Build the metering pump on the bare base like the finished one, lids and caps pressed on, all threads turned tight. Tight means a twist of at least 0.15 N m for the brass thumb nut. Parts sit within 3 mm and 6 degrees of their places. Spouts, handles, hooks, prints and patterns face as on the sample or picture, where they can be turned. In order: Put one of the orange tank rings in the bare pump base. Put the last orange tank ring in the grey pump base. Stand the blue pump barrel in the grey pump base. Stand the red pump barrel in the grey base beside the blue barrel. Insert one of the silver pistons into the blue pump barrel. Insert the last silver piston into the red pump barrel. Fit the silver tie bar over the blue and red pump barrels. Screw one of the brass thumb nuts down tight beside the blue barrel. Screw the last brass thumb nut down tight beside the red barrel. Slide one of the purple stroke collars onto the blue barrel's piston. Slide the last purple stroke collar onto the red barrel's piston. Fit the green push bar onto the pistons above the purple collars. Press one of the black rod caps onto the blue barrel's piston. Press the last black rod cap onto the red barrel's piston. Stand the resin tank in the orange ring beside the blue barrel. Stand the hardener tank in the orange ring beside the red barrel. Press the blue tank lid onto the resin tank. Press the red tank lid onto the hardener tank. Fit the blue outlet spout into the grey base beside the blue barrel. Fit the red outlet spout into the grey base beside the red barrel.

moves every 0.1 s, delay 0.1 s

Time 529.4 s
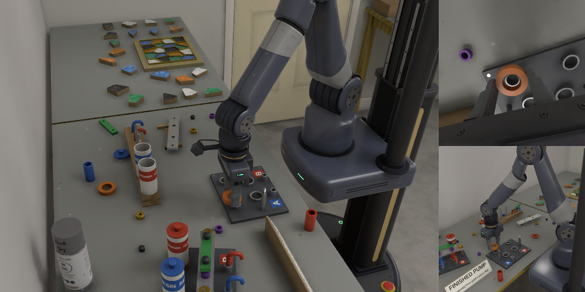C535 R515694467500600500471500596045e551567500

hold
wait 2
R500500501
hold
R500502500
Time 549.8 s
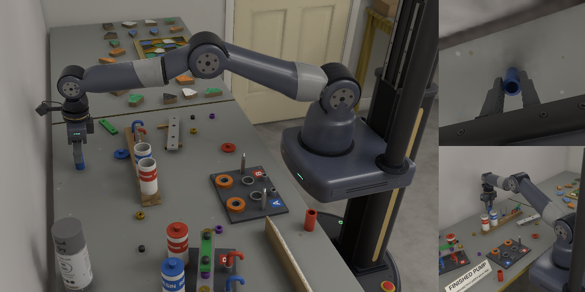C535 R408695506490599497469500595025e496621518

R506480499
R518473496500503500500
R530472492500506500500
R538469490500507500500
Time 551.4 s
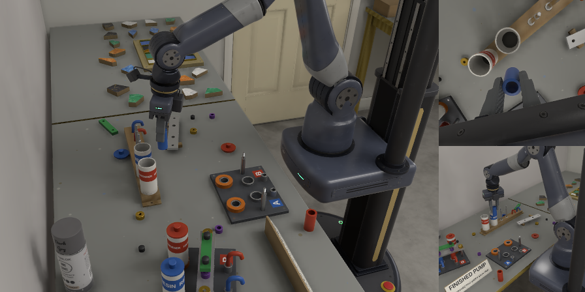C535 R474666489489599502512500599025e548564515

R548516488500509499500
R548517487500509499500
R548516487500509500500
R548516488500509500500
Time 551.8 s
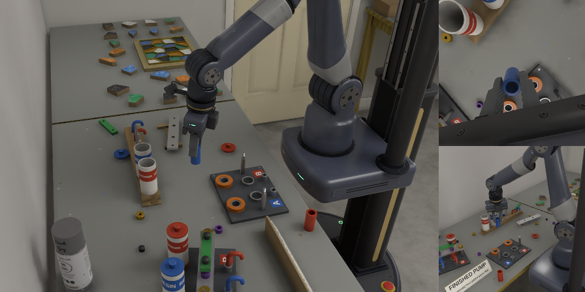C535 R496673483489599503525499597025e557561515

R547516488499509499500
R548517488499509499500
R547516488500509500500
R544515488500509500500
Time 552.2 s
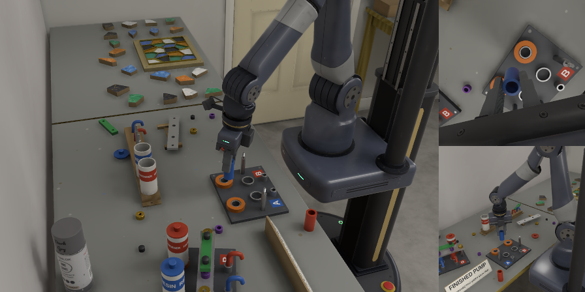C535 R516681478490599505538500592025e564560513

R540515490500508499500
R528515493499505499500
R517514496
R507509499500501500500
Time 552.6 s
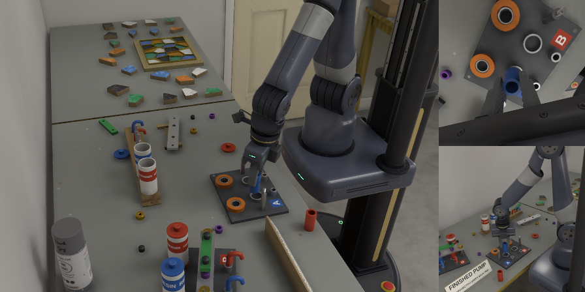C535 R529687475491599505545500589025e566560510

hold
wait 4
R499499501
hold
hold
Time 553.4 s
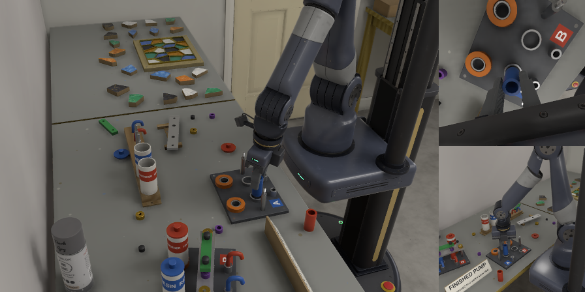C535 R529688475490599505546500589025e565560509

hold
R500501501
R500503501499500500500
R500504500
R500505500
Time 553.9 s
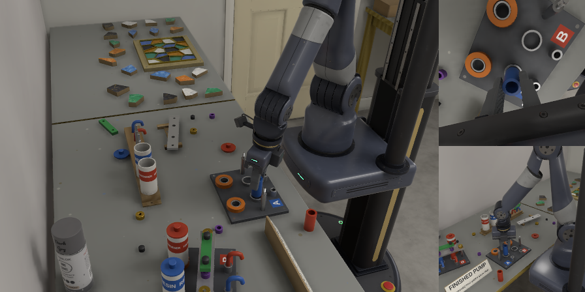C535 R529689475490599505546500589025e565561508

R501505501
R500500501
hold
hold
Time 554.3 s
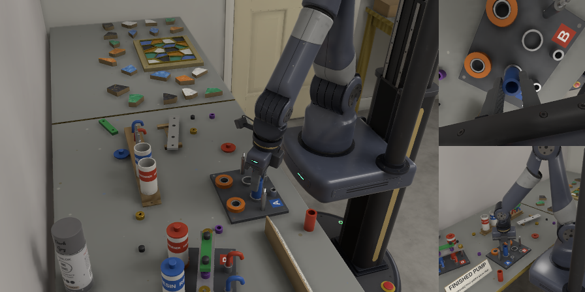C535 R529690475490599504546500589025e564561508

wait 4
R501500501
R501501502
hold
R500501501
